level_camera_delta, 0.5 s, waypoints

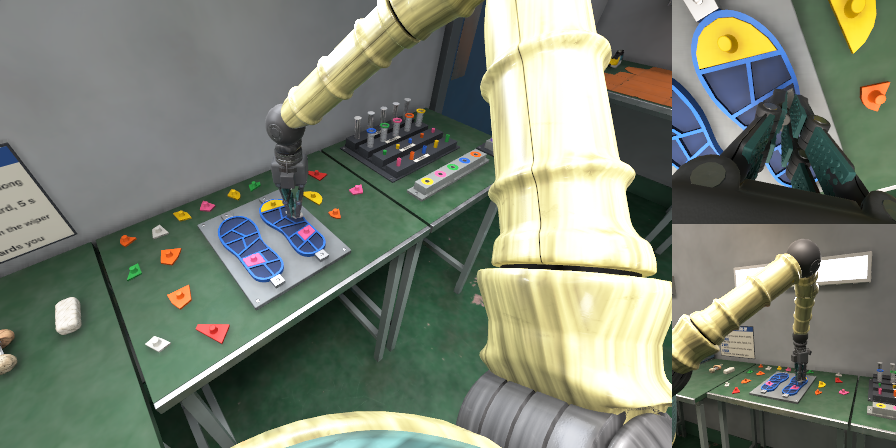R -111 560 664, -1 100 -1, 100 0 -5, 7. Base. Camera 1481, 0 68 73, 100 0 0

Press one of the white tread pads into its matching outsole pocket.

R500525501500502500493 B500500500
